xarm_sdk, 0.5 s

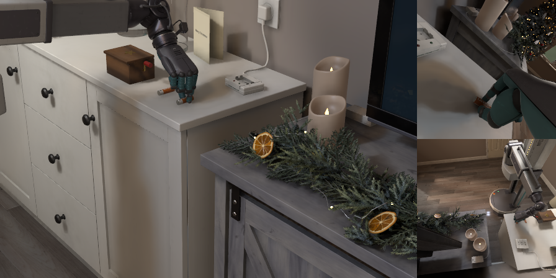R 139 684 15, 0 0 -100, 100 1 0, 0, tips 15 38 122, 16 62 122, 6 34 81, -8 30 72, -17 30 63. Camera 1460 -315 698, -70 57 -44, 63 78 1
arm.set_servo_cartesian([138.9, 684.0, 14.9, 180.0, 0.1, 90.4])
arm.set_gripper_position(0)
arm.move_thumb(15.4, 38.4, 121.7)
arm.move_index(16.5, 61.9, 122.2)
arm.move_middle(6.5, 33.5, 80.7)
arm.move_ring(-8.4, 29.7, 72.4)
arm.move_little(-16.7, 30.4, 63.3)

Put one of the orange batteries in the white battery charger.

arm.set_servo_cartesian([139.5, 686.3, 28.4, 179.7, -0.3, 92.4])
arm.move_thumb(16.3, 49.7, 117.6)
arm.move_index(17.1, 54.8, 120.2)
arm.move_middle(6.5, 31.9, 73.4)
arm.move_ring(-8.2, 28.8, 65.1)
arm.move_little(-16.3, 31.1, 57.6)
